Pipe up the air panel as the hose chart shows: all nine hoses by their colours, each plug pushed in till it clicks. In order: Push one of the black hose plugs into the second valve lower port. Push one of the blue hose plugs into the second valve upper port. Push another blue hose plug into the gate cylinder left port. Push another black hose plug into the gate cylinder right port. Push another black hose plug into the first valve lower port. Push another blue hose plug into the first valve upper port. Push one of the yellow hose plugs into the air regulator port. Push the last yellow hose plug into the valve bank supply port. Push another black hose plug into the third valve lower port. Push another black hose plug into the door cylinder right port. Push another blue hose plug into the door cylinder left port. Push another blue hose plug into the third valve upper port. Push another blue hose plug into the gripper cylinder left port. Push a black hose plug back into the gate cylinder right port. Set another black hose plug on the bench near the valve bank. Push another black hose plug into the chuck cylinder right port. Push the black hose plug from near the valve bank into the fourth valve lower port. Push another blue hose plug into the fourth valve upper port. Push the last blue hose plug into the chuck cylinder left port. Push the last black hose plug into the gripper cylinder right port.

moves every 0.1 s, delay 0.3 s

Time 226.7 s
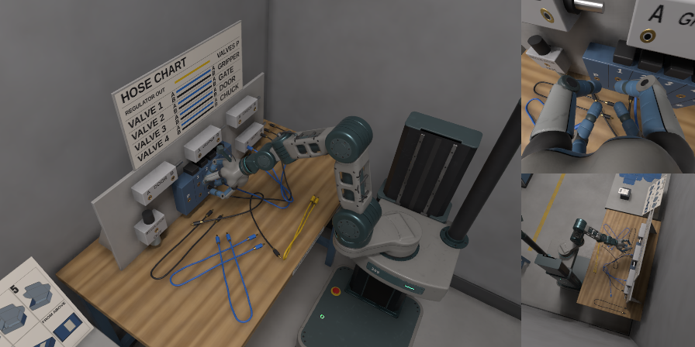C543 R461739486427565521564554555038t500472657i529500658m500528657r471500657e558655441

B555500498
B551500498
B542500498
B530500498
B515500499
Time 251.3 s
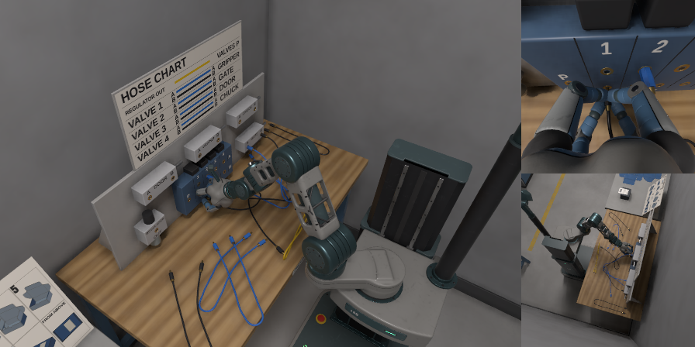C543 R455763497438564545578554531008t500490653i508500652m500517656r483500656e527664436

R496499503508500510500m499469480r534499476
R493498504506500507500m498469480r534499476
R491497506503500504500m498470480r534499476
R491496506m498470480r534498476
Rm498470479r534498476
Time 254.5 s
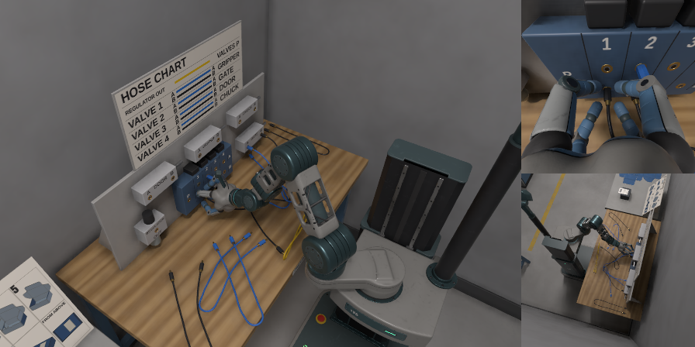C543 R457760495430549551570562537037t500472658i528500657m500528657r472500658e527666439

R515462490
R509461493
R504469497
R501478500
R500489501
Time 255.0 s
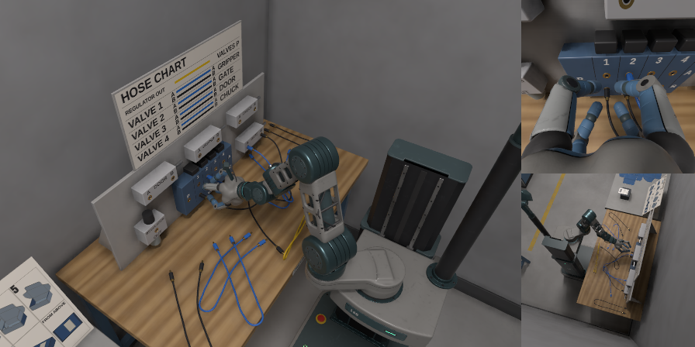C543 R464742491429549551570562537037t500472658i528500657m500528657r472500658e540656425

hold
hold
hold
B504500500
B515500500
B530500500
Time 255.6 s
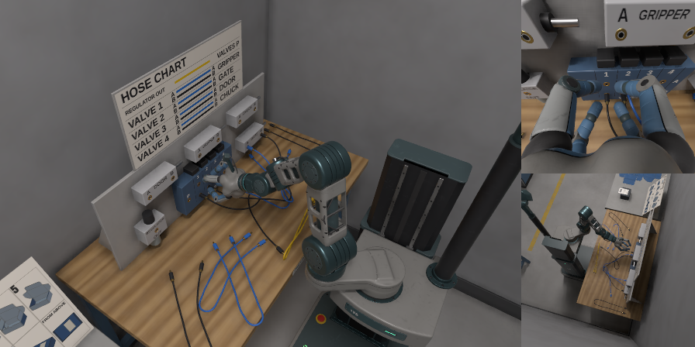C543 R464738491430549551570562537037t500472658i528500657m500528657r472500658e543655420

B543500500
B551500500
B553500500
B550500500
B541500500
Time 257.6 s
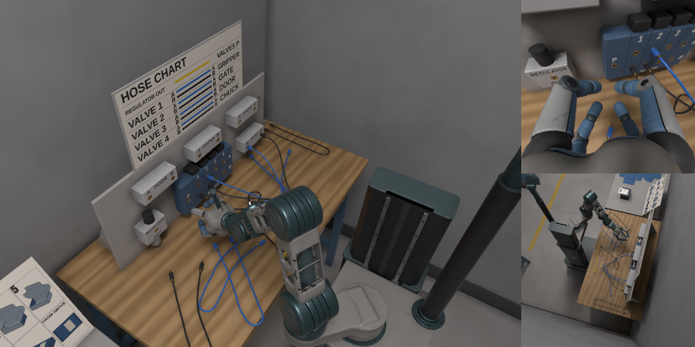C543 R463750462448554566579560513037t500472658i528500657m500528657r472500658e522657383

R525533500498514498500
R515528500499509498500
R509519500
R504510500500502500500
hold
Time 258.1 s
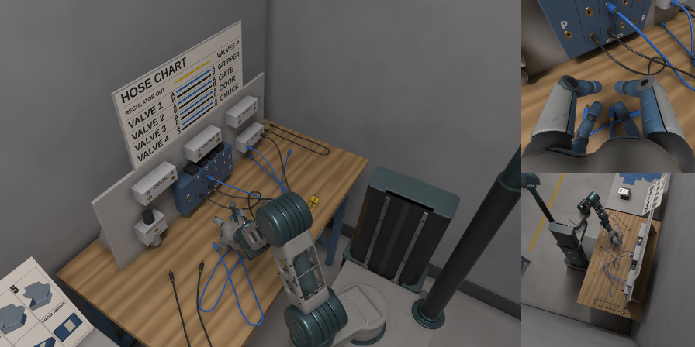C543 R480767462469559575581557489037t500472658i528500657m500528657r472500658e516663386

hold
hold
hold
hold
hold
hold
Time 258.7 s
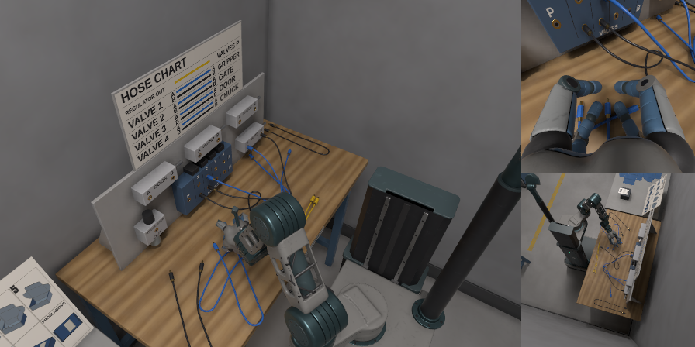C543 R481769462470559575581557488037t500472658i528500657m500528657r472500658e514665387

hold
R501508500500499500500
R501515500500498500500
R501520499
R500520499500499500500
R500516499
R500510500
R500508500
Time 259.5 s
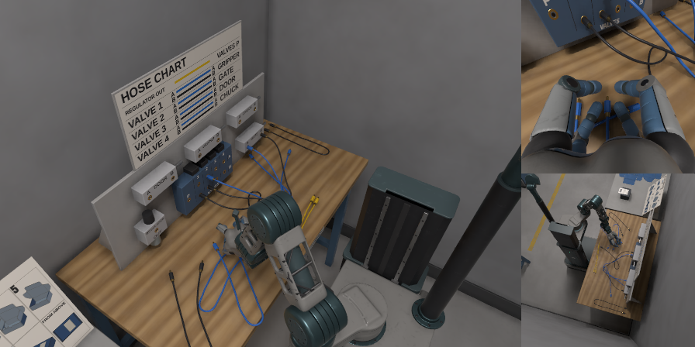C543 R481775462468559575581557489037t500472658i528500657m500528657r472500658e511670393

R500508499m500502501
R500507499r499500500
Rm500504502
hold
R499507499t500507500i495500500m500498502r504500501
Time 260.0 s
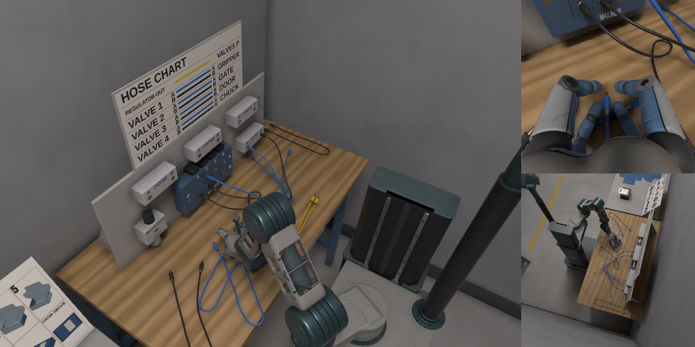C543 R481779462468558575581557490035t500472658i528500657m500526656r473500657e509672395

Rt500503499i497500499m500500501r501500500
R499508500t500509496i487500495m500489496r512500496
R499508500t500516492i475500488m500477488r524500488
Rt500523488i467500480m500467480r534500480
R499506500i474500483m500471481r532500480
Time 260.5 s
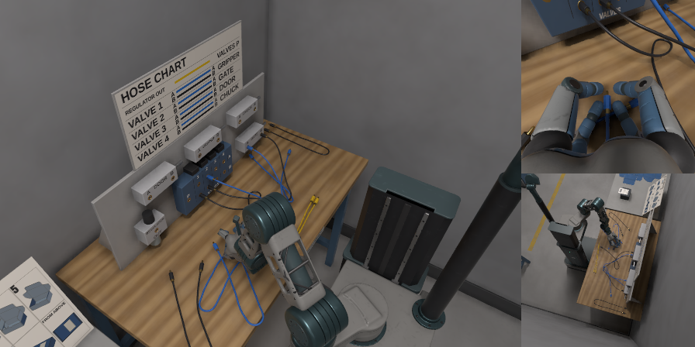C543 R481780462468559575581557490022t500479655i520500655m500521655r478500655e509673395

Ri483500488m500471481
Ri484500489r531500480
R500504501
R500501500
R500497500
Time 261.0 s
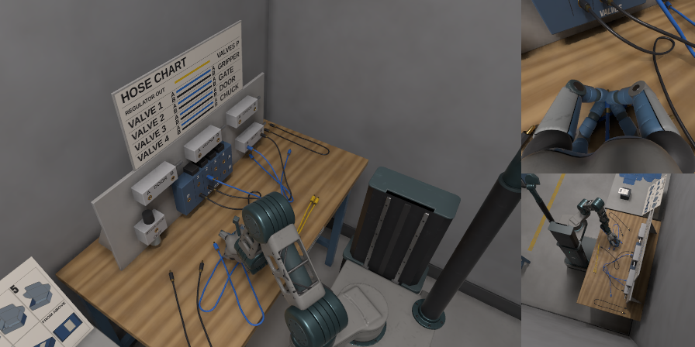C543 R481780462468559574581557490009t500489651i506500648m500517654r481500655e509673395

R500489500
R500480500i484500489
R500476500
R500479501e514486483
R500488501
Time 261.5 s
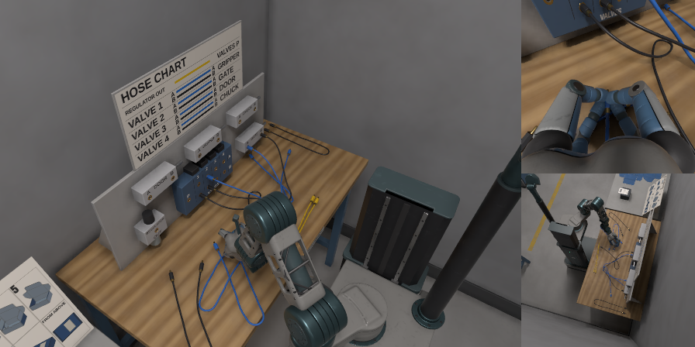C543 R481774462468559574581557490009t500489651i506500649m500517654r481500655e511669392

Rm500471481
R500500500
hold
hold
hold
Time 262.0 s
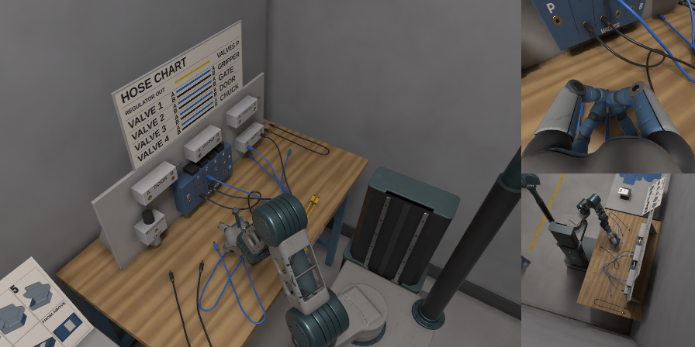C543 R481770462468559574581557490009t500489651i506500649m500517654r481500655e515666388

hold
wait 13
R498493502500498500500
R497485505499495500500
R496473510499492500500
R494463514499489500500
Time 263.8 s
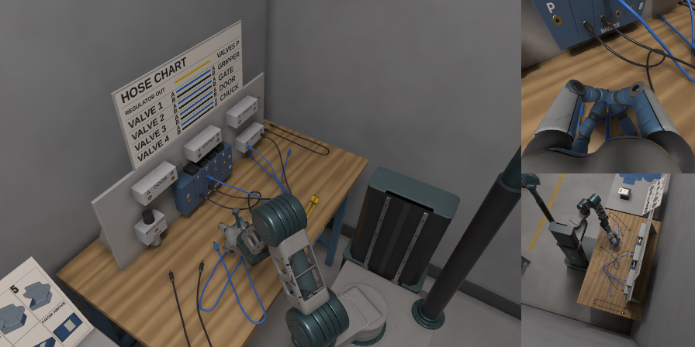C543 R481770462468559574581557490009t500489651i506500649m500517654r481500655e516665388

R492456515499487499500
R491455516499486499500
R490460519499485500500
R489468524499485500500
R486479532499485500500
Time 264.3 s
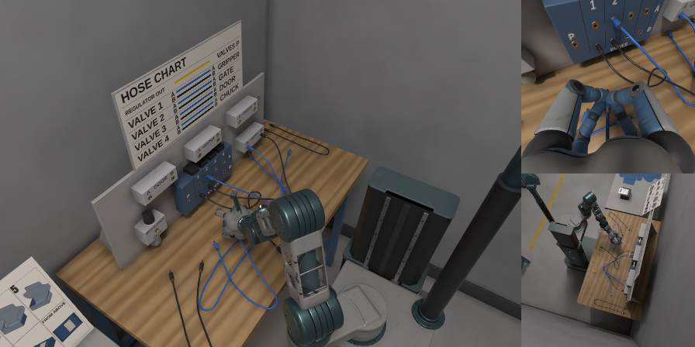C543 R477752468456560567583556504009t500489651i506500649m500517654r481500655e527657383

R482490537499484500500
R481502537499485500500r532500479
R482510534499486500500
R481513526499489500500
R480513520500492500500
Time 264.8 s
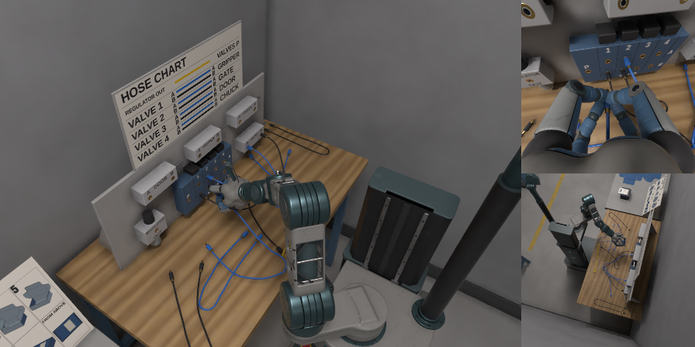C543 R468741485440562550579555527008t500489651i506500649m500516654r481500655e527659399

R482509513
R488506508
R494502504
hold
hold
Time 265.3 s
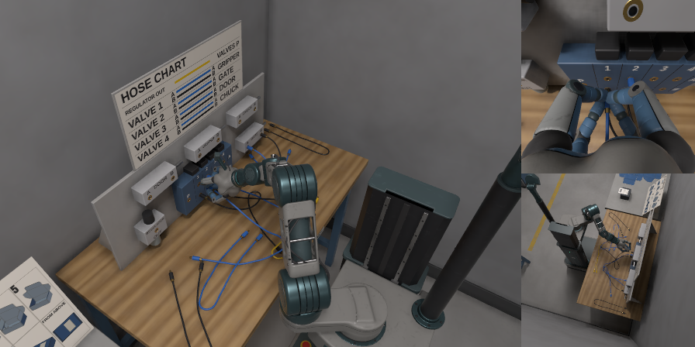C543 R459747494434563542576555536008t500489651i506500649m500516654r481500655e524665414

hold
hold
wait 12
R497500502501500502500
R494499503502500503500
R493499504502500503500
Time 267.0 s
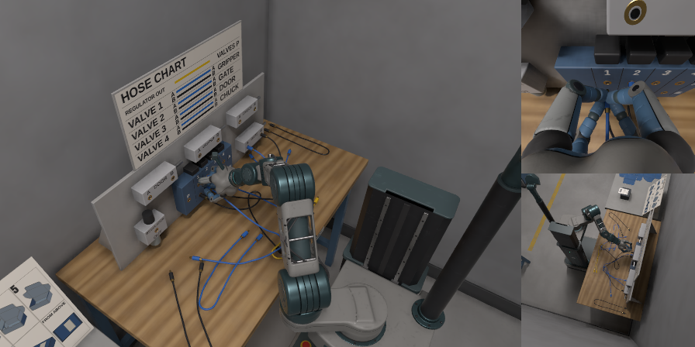C543 R458747495434562542575555536008t500489651i506500649m500516654r481500655e524666415

R494500503
R496501502
R498502502
R498503502
hold
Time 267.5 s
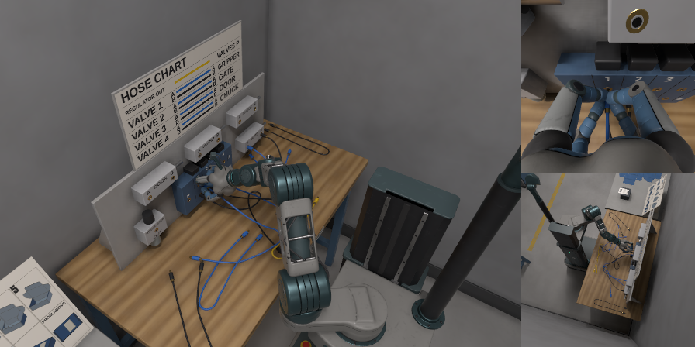C543 R455747496432559544573557537008t500489651i506500649m500516654r481500655e523667417

R498501501
R498499501
hold
hold
hold
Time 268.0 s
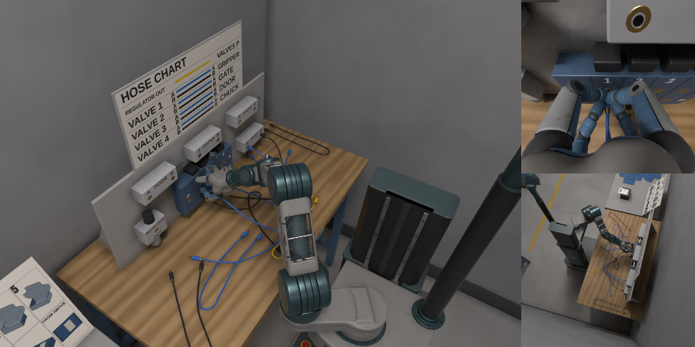C543 R455747497432559544573557537008t500489651i506500649m500516654r481500655e522668417

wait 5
R498500501503500505500
R496500502505500508500
R494500503504500507500
R492499504503500504500
R491498505
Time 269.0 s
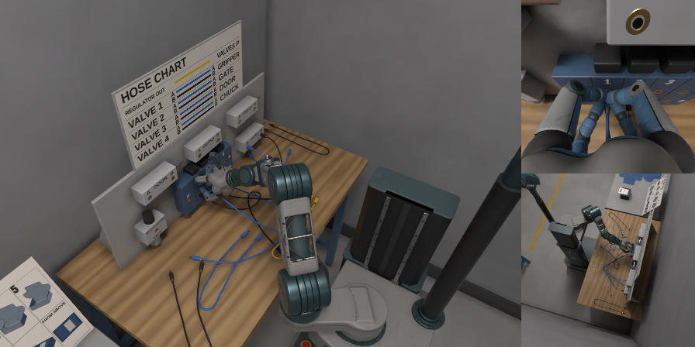C543 R454747498429554546570560539008t500489651i506500649m500516654r481500655e523669419

hold
R494499503
R495500503
R497500502
R498499500
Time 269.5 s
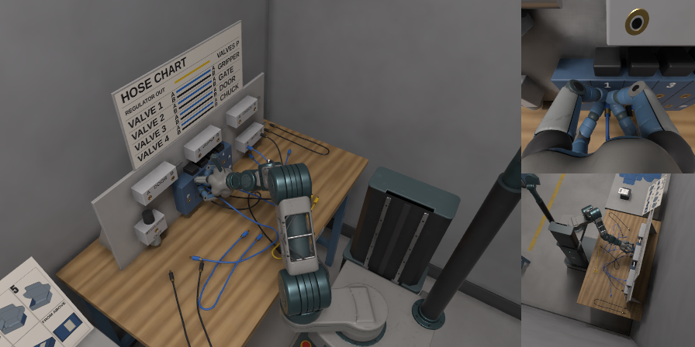C543 R453747498428551547569561540008t500489651i506500649m500516654r481500655e522670420

R499499500
hold
hold
hold
hold
hold
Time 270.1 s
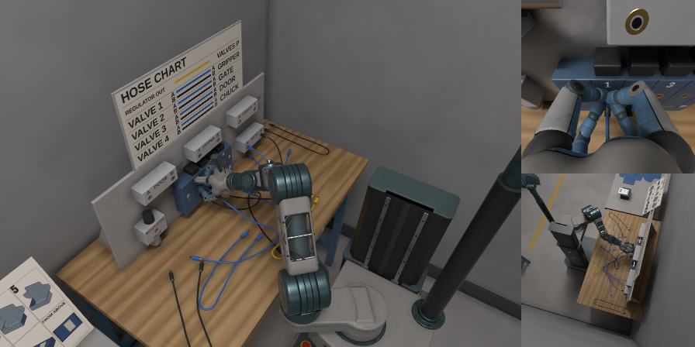C543 R453747498427550547568561540008t500489651i506500649m500516654r480500655e523670420

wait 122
R499499500t500511494i485500490m500473483r531500481
R500499499t500503499i495500497m500484491r520500489
R501499499t500490504i512500505m500501500r502500499
R503499498t500483506i521500508m500511503r492500502
R505499496i520500507m500512503r491500502
R507497495t500484505m500512503r491500502
R507493495t500489503i508500502m500505502r496500501
R510488494500501500500t500492502i503500501m500501501r499500500
R518480492500505500500t500499500m500499500r501500500
